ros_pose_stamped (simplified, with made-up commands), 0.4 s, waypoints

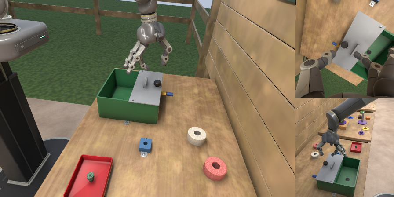R 655 102 233, 20 3 -98, -89 -42 -20, 54, tips 0 -40 176, 30 124 157, 0 38 178, -30 125 156. Base. Camera 693 -637 565, -6 82 -58, 99 12 6
pose: {position: {x: 0.6553, y: 0.1021, z: 0.2332}, orientation: {x: -0.839, y: 0.534, z: -0.079, w: 0.068}}
gripper: {position: 0.0542}
thumb: {thumb_x: 0.0000, thumb_y: -0.0397, thumb_z: 0.1757}
index: {index_x: 0.0303, index_y: 0.1243, index_z: 0.1570}
middle: {middle_x: 0.0000, middle_y: 0.0378, middle_z: 0.1781}
ring: {ring_x: -0.0303, ring_y: 0.1252, ring_z: 0.1565}
base: {forward: 0.0000, left: 0.0000, turn_left: 0.000}

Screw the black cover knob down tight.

finished: true
